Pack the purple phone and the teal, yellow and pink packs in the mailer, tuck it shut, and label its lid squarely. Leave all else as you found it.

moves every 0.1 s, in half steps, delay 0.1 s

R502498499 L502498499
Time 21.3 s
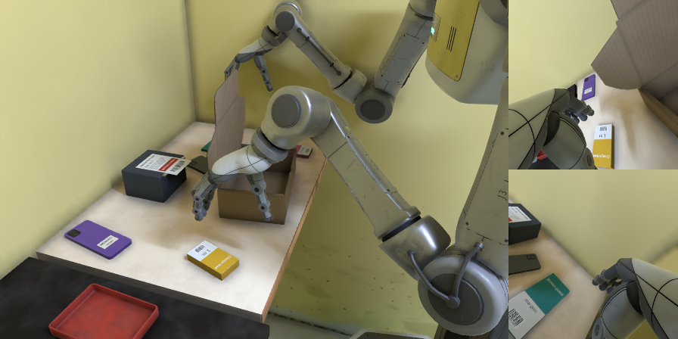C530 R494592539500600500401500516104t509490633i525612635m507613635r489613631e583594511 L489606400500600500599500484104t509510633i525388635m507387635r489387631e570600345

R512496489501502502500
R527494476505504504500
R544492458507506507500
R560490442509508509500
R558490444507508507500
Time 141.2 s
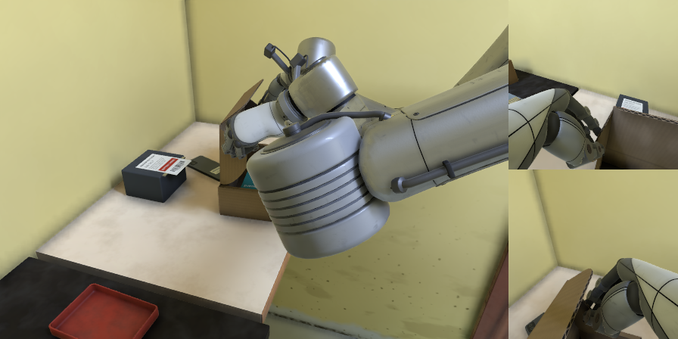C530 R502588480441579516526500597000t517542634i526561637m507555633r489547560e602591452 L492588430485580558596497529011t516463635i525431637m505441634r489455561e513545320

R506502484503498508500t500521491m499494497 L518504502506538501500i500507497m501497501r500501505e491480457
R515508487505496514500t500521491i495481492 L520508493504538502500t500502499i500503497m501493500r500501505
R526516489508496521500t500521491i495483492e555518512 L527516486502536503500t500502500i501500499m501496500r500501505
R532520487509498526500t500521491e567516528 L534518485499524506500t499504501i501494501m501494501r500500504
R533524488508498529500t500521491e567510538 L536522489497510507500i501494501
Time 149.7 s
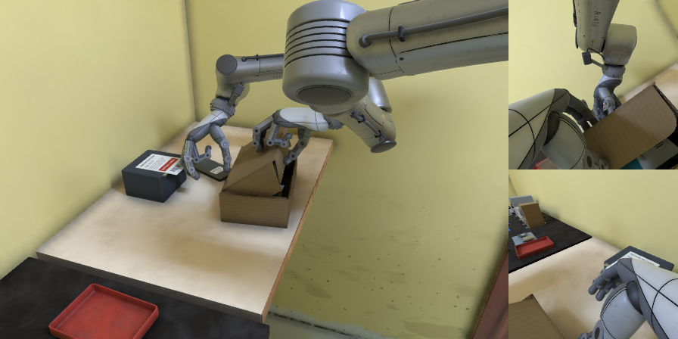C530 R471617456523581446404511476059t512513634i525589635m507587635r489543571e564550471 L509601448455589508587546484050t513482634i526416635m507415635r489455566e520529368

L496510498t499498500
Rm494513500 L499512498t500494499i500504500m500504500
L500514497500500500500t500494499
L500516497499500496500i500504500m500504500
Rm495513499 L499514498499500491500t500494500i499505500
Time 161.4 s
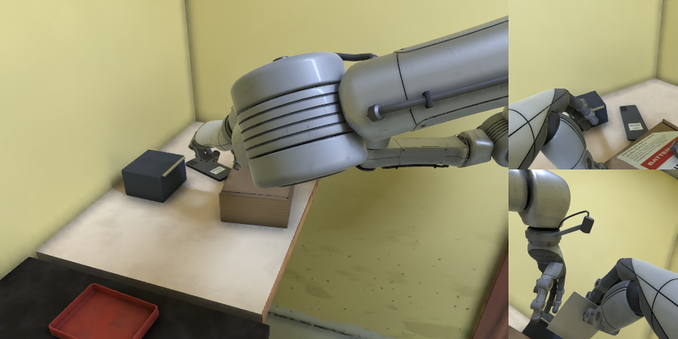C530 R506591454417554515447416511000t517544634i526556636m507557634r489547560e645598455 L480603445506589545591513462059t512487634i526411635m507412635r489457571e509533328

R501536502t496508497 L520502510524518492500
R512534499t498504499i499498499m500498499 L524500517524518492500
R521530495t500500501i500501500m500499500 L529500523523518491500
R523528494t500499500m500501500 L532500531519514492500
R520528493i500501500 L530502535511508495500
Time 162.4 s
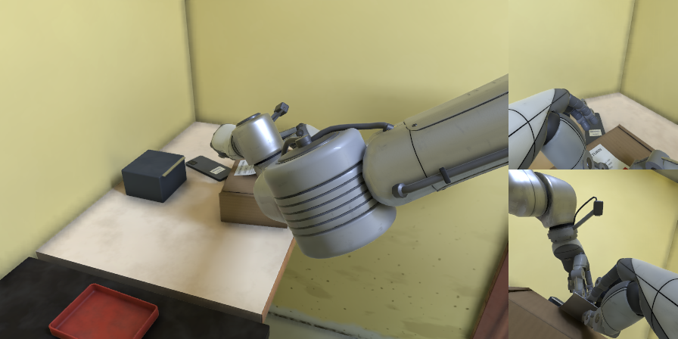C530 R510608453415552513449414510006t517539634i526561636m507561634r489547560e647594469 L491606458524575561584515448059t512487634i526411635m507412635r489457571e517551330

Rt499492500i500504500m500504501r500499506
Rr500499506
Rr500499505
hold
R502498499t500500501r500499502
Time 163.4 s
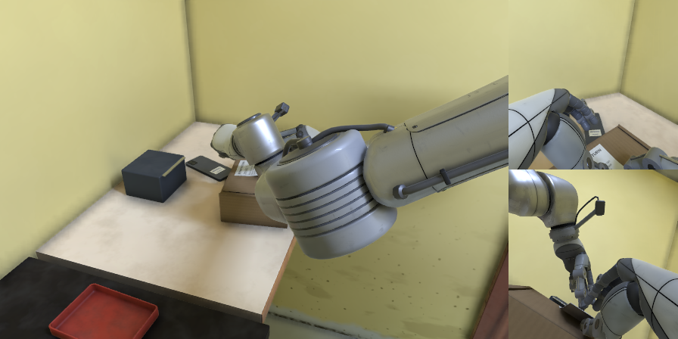C530 R509609453416552513449415510019t515531635i526567636m507566635r489543572e647594469 L491606458524575562584516448059t512487634i526411635m507412635r489457571e517551330

hold
Rt500502500 L503502498
L506510501e506508508
L508518501e510514510
L507518500e512516506
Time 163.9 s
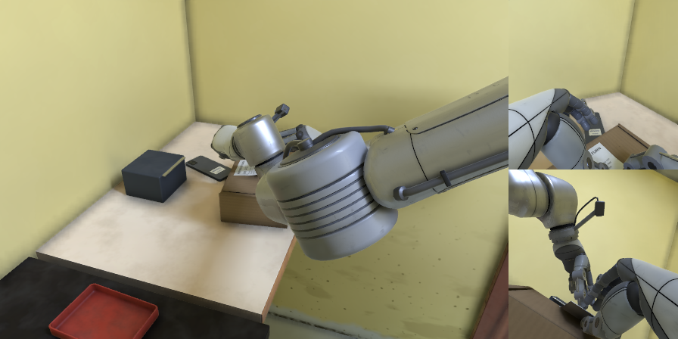C530 R509608453416552513449415510017t516534635i526567636m507566635r489543572e647594469 L491607458524575562584516448059t512487634i526411635m507412635r489457571e518552330

L505516496e511514505
Rt500500499e499504491 Le508510504
L502506496t500501500
R503496498t501503499 L500504497501500502500
R506492498t501504499 Lt500502500
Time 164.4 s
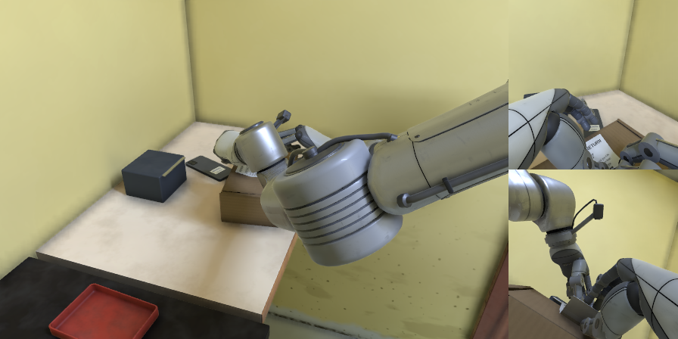C530 R509609453415552513449415510020t515530635i526567636m507566635r489543572e647594468 L492610458524575562584515448058t513486634i526411635m507412635r489457571e519555331

R506488498t501505499
R510484497t501503499 Lt500502500
R515480497t500501500
R521478495
R524478492 Lt500502500
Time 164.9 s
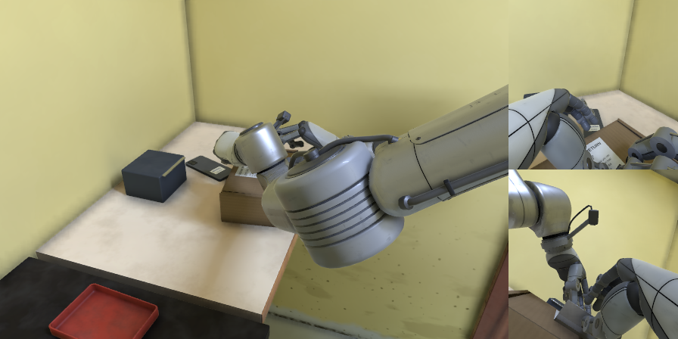C530 R511606453416552513449415510016t516535634i526567636m507566635r489543572e650594467 L492610458524575562584515448059t513486634i526411635m507412635r489457571e520555331

R529480492
R529484492
R527488493
R525492494 Lt500503500
R521494495
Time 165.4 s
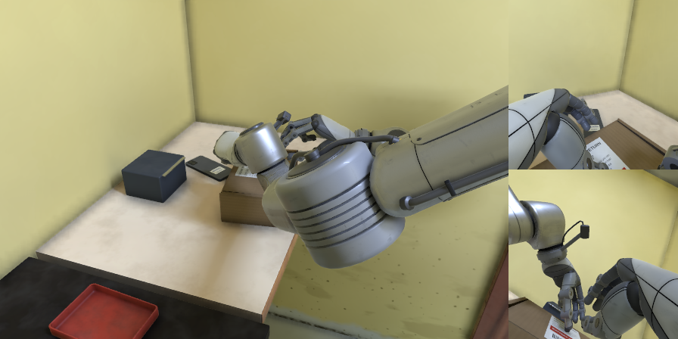C530 R518601451416552513449415510016t516535634i526567636m507566635r489543572e657595464 L492610458524575562584516448059t513486634i526411635m507412635r489457571e520555331

R512496496
hold
hold
Lt499503501
hold
R506494498t499497500i500503500m500503500 L500498497
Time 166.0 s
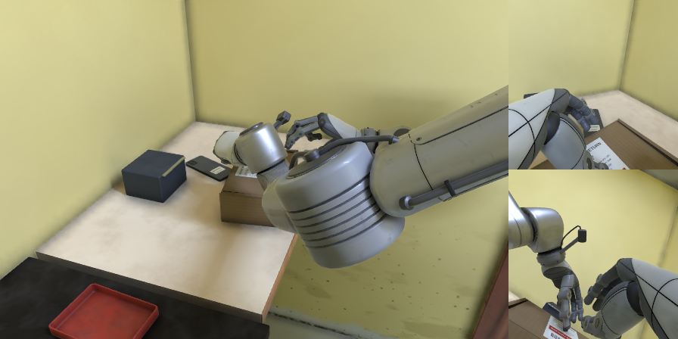C530 R521601451416552513449415510016t516535634i526567636m507566635r489543572e660594464 L492610458524575562584516448059t512487634i526411635m507412635r489457571e520555331

R519482496t499493500i500506500m500507500 L497490500
R535474497499500496500t498491500i500509500m500510500 L487484502
R552474504497500490500t498490500i500510500m500511500 L471484504t500500499
R561480513498500487500t498489500i500511500m500510500e560502430 L464494504t500498499
R563488519498500484500t498489500i500511500m500510500e555492467 L472504503
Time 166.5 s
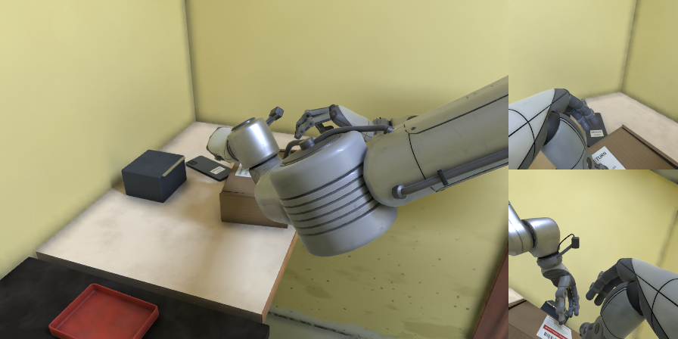C530 R531596453419558512443418511042t514522634i526580636m507580635r489543572e671594454 L486608459524575562584516448060t512488634i526411635m507412635r489457571e518552333

R554496520500500483500t498489500i500511500m500510500 L484510502
R542504517501500484500t498489500i500511500m500511500 L494508502
R529506513501502487500t499491500i500509500m500509500 L503500500
R516504506 L512488496
L530484491
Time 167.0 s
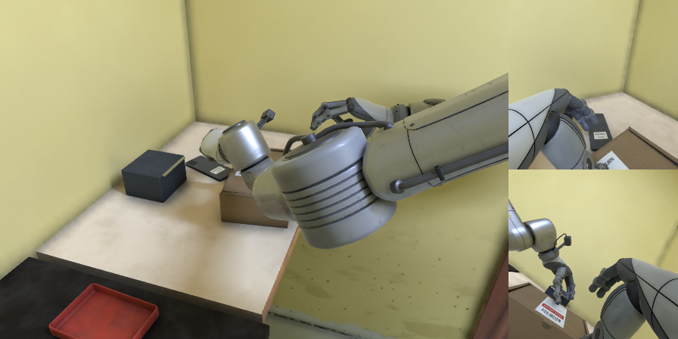C530 R541597457427567512434426512073t511507634i526596636m507595635r489543572e679589464 L485609460524575562584516448059t512487634i526411635m507412635r489457571e519553334

Rm500501500 L557490484e498502477
L569500483e504512475
L551510488
L525514494
L509510499
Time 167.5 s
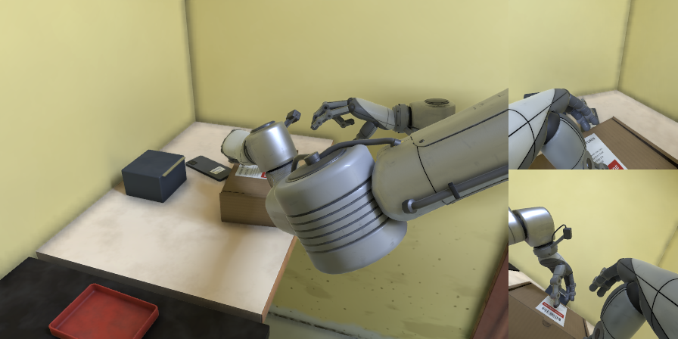C530 R541597457427567512434426512074t511506634i526596636m507596635r489543572e679589463 L497609458523575562584516448059t512487634i526411635m507412635r489457571e519555329

L506502498
L514490495
L525484494
L531490492
L530500493
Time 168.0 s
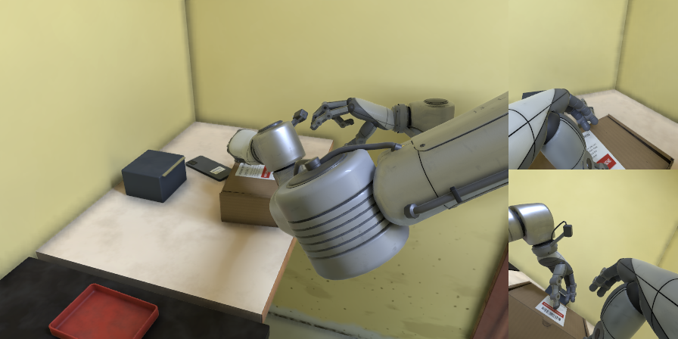C530 R541597457427567512434426512074t511506634i526596636m507596635r489543572e679589463 L501608457524575562584516448059t512487634i526411635m507412635r489457571e520556328

L518508494
L509510496
L503508498
L502498499t500503500i500498500m500497500
L500484497t499506500i500494500m500494500
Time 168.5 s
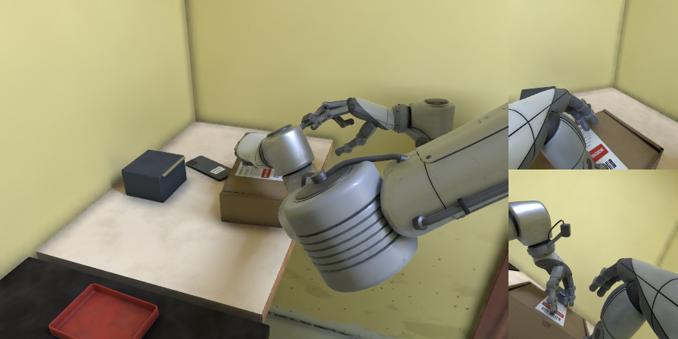C530 R541597457427567512434426512074t511506634i526596636m507596635r489543572e679589463 L504610457524575562584516448061t512488634i526411635m507411635r489457571e521558327

L499466498t499507500i500493500m500493500
L493446500
L486436501e465442503
L483440500
L487454499
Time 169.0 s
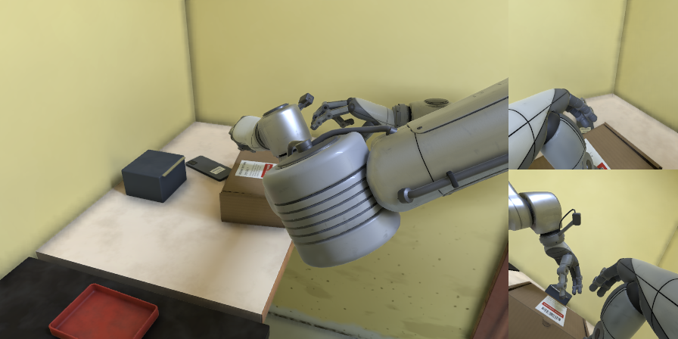C530 R541597457427567512434426512074t511506634i526596636m507596635r489543572e679589463 L501598457524575562584516448074t511494634i526404635m507404635r489457571e515548326

L494476499
hold
hold
hold
hold
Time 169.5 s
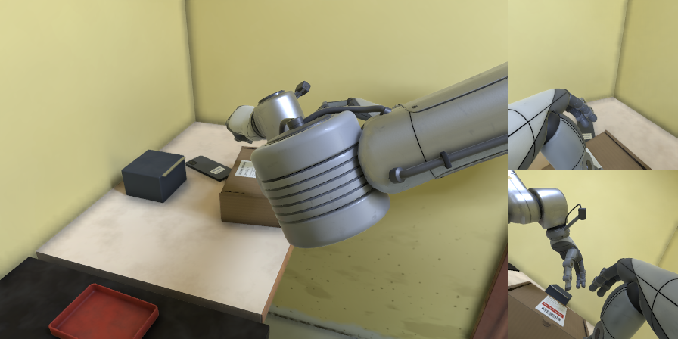C530 R541597457427567512434426512074t511506634i526596636m507596635r489543572e679589463 L500595457524575562584516448074t511494634i526404635m507404635r489457571e514545326

hold
L500498497
hold
L500498497
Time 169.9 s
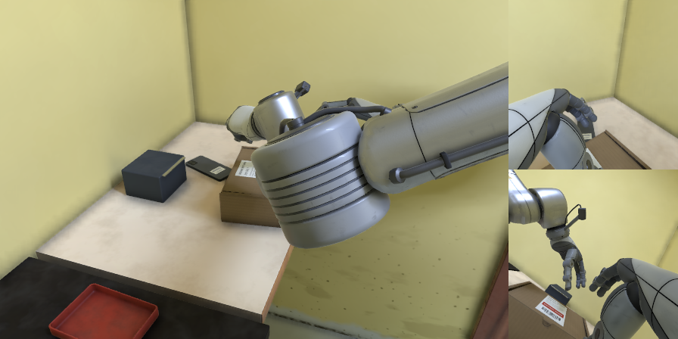C530 R541597457427567512434426512074t511506634i526596636m507596635r489543572e679589463 L500595457524575562584516448074t511494634i526404635m507404635r489457571e514545326

hold
hold
hold
hold
hold
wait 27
done
